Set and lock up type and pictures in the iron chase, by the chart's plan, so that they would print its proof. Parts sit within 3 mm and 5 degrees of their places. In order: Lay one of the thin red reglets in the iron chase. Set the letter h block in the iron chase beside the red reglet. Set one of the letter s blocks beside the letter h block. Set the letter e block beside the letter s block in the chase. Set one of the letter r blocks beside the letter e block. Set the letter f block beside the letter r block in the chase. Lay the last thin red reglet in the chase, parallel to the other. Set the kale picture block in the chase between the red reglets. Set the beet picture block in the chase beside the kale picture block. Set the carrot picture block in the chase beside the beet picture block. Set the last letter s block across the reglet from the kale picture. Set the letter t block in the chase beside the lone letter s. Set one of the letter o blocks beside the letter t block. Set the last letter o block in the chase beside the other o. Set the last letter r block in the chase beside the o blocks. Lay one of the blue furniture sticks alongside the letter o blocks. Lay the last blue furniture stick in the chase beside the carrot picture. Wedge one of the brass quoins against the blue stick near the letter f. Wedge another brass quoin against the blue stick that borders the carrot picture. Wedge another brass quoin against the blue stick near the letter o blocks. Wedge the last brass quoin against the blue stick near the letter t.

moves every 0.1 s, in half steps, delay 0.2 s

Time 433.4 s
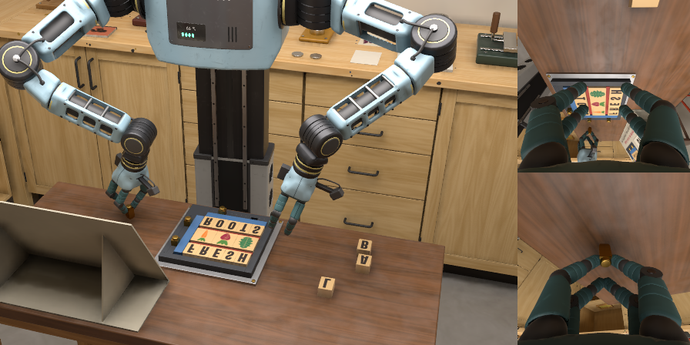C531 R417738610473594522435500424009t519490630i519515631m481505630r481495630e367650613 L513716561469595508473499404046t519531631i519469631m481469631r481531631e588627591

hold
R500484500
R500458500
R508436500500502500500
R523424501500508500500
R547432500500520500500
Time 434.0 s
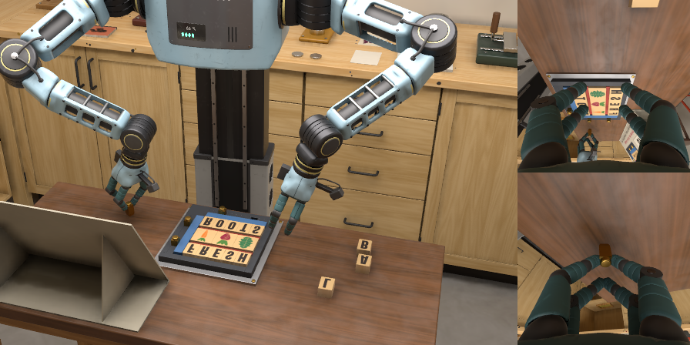C531 R418731610474594522435500424009t519490630i519515631m481505630r481495630e365648613 L513716561469595508473499404046t519531631i519469631m481469631r481531631e588627591

R574450494500532500500
R604466491500542500500
R629474489500552500500
R648478488500560500500
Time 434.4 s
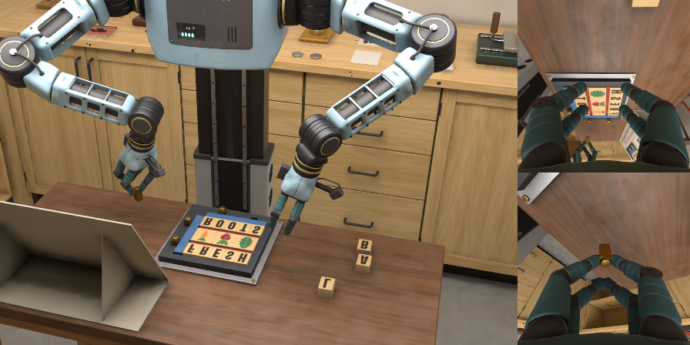C531 R431723609478594526422499438009t519490630i519515631m481505630r481495630e370648609 L513716561470595508473499404046t519531631i519469631m481469631r481531631e588627591

R656484486501564499500
R659490486501566499500
R659498486499566499500
R659506486499566499500
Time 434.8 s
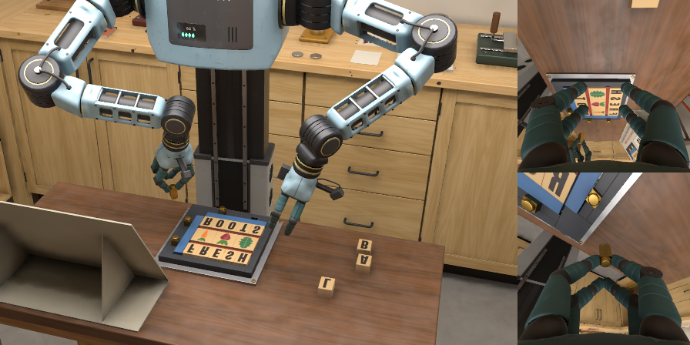C531 R457720606488593534405499470009t519490630i519515631m481505630r481495630e387656601 L514716561470595508473499404046t519531631i519469631m481469631r481531631e588627591

R658514484497566497500t499522488i501462475
R649520484497562497500
R634522485497556497500
R609520488497546497500
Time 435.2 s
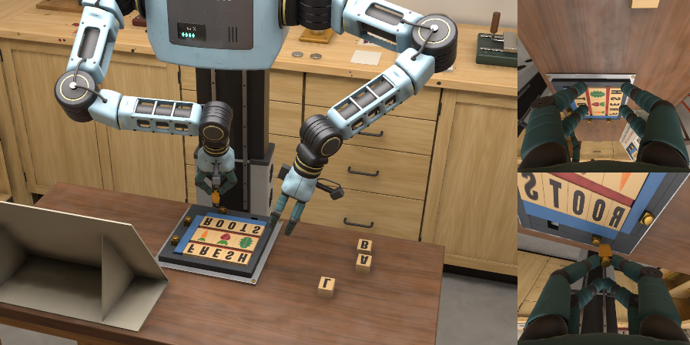C531 R484723603501593536400499506009t518490630i519515631m481505630r481495630e406663598 L514716561469595508473499404046t519531631i519469631m481469631r481531631e588627591

R580516492497536497500
R550512495496524498500
R524506497
hold
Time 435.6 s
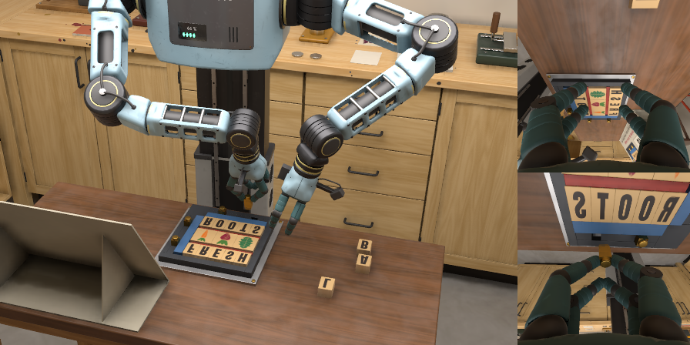C531 R498725602508594534403499526009t518490630i519515631m481505630r481495630e418665600 L514716561469595508473499404046t519531631i519469631m481469631r481531631e588627591

hold
hold
R499510501503502500500
R500522500
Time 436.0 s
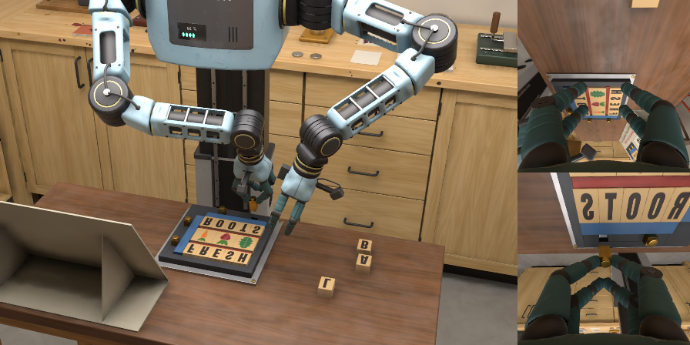C531 R498726601509594533404500527009t518490630i519515631m481505630r481495630e419665600 L513716561469595508473499404046t519531631i519469631m481469631r481531631e588627591

R500528500
R500526500
R499520499
R499512499
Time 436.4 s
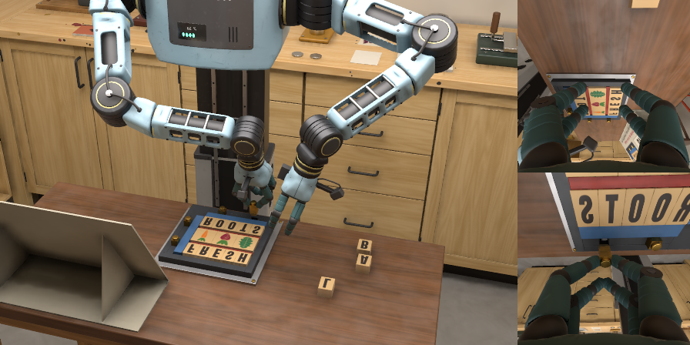C531 R499730601509593535404499528009t518490630i519515631m481505630r481495630e420666601 L514716561469595508473499404046t519531631i519469631m481469631r481531631e588627591

R497508500
R497506500
R499508501
R499514501
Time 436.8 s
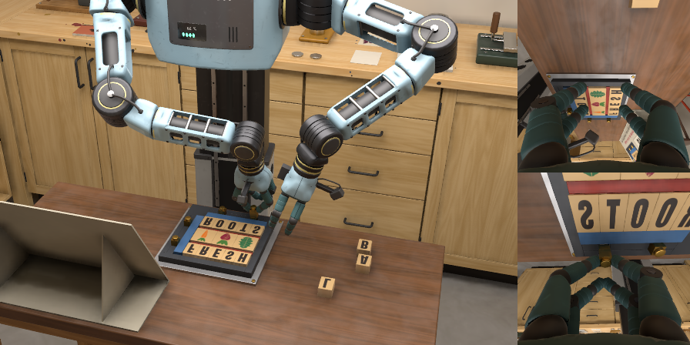C531 R499732601509593535404499528009t518490630i519515631m481505630r481495630e421666601 L514716561469595508473499404046t519531631i519469631m481469631r481531631e588627591

R500518503
R497520503
R499520501500500500500
R499518501
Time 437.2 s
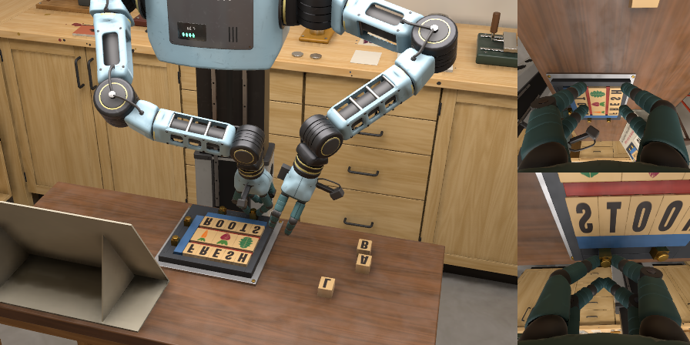C531 R498735601509593535404499528009t518490630i519515631m481505630r481495630e421667602 L513716561469595508473499404046t519531631i519469631m481469631r481531631e588627591

R500516503
R499514501
R499514501
R499514501
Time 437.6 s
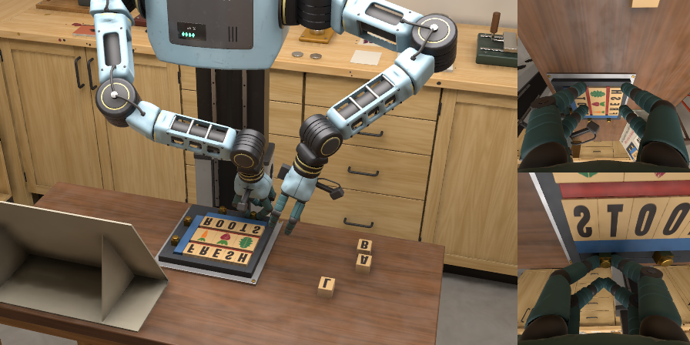C531 R499736601509593535404499528009t518490630i519515631m481505630r481495630e422667602 L513716561469595508473499404046t519531631i519469631m481469631r481531631e588627591

hold
Rt501524487i500463477
R497514500
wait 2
R499506501
R499500501
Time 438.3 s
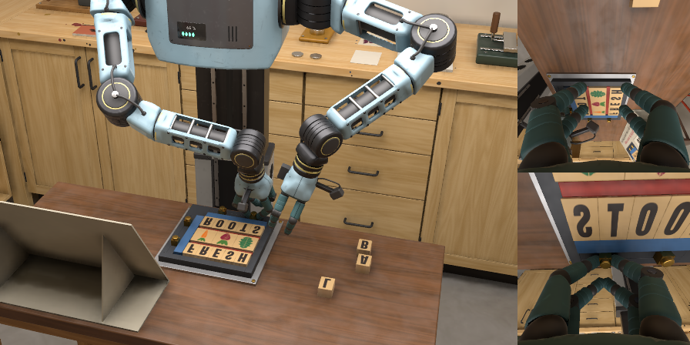C531 R499736601508594534404498528009t518490630i519515631m481505630r481495630e422667602 L513716561469595508473499404046t519531631i519469631m481469631r481531631e588628591

R499496501
R499492501
hold
hold
hold
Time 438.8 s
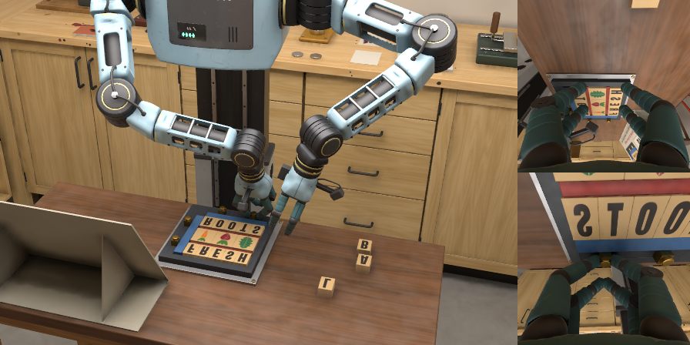C531 R499736601508593535404498528009t518489631i519515631m481505630r481495630e422667602 L514716561469595508473499404046t519531631i519469631m481469631r481531631e588628591

R499498501t500519490i500471484m500476484r500524484
R499500501t500507497i500489496m500491496r500509496
Rt500499500i500501500m500501500r500499500
R500498503t500497500i500503500m500503500r500497500
R498486504t500495500i500505500m500505500r500495500
R497474503t500483500i500516500m500519501r500481501
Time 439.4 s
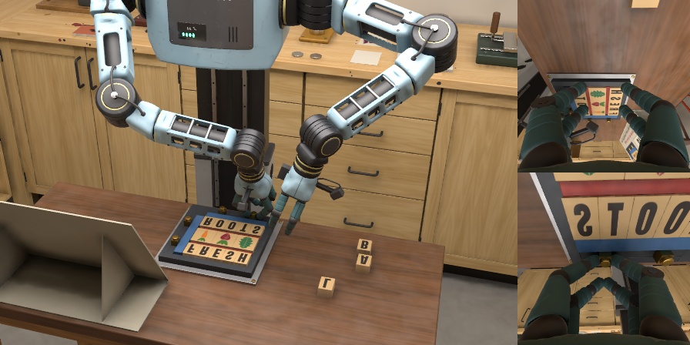C531 R499736601509593535404499528014t518487631i519517631m481507630r481493630e422667602 L514716561469595508473499404046t519531631i519469631m481469631r481531631e588627591

R483458499t500474500i500527499m500530501r500470501
R468450495t500479500i500518500
R442444488t500489500i500509500m500517500
R420442482i500501500
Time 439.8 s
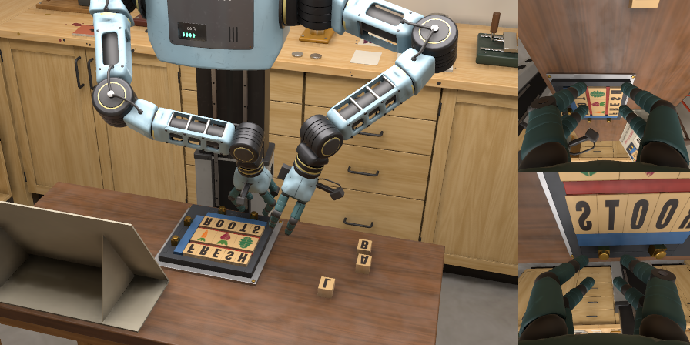C531 R497730601509593535404499528058t518464631i519538631m481531632r481469631e418666600 L514716561469595508473499404046t519531631i519469631m481469631r481531631e588627591

R395440475r500497500e401480496
R377436470r500498500
R364438468
R360442469500500500500
